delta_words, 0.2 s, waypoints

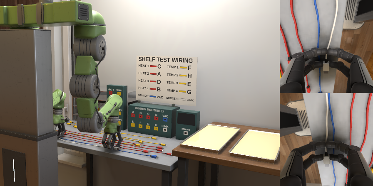R -146 544 1617, -5 100 -7, 55 9 83, 0, tips 18 -8 130, 18 5 130, -18 14 129, -18 -14 130. L -498 547 1814, -6 100 -7, -49 -9 -87, 0, tips 19 8 130, 18 -5 130, -18 -14 130, -18 14 130. Base. Camera 1351, 0 14 99, 100 -1 0

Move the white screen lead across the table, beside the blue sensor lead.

R down 5 near 1 tipaway 0 open 1t500509494i500485490m500487494r500514492 L down 5 tipaway 0t500491494i500514491m500513493r500487493 B500500500
